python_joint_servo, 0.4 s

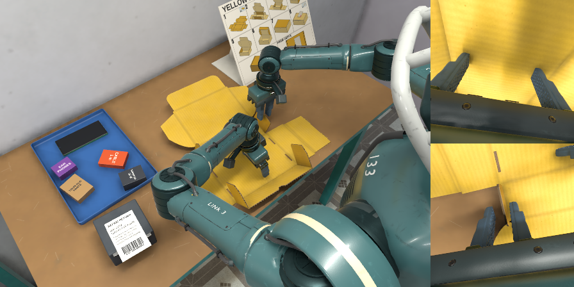R joints 78 21 -93 63 85 -80 43, 557 -137 77, -4 0 -100, 0 100 0, 23. L joints 69 15 -97 80 79 -59 -25, 454 -27 17, 0 -28 -96, 100 -1 0, 92. Torso joints 479. Base. Camera 3 415 879, 52 -34 -78, -55 -83 -1
right.servo_j([1.354, 0.371, -1.627, 1.106, 1.475, -1.388, 0.744])
right.gripper.move(0.023)
left.servo_j([1.205, 0.267, -1.699, 1.397, 1.374, -1.037, -0.430])
left.gripper.move(0.092)
torso.move(0.479)
base.move(0.000, 0.000, 0.000)

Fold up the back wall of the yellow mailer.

right.servo_j([1.340, 0.183, -1.600, 0.688, 1.576, -1.528, 0.512])
right.gripper.move(0.015)
left.servo_j([1.191, 0.262, -1.709, 1.378, 1.360, -1.025, -0.425])
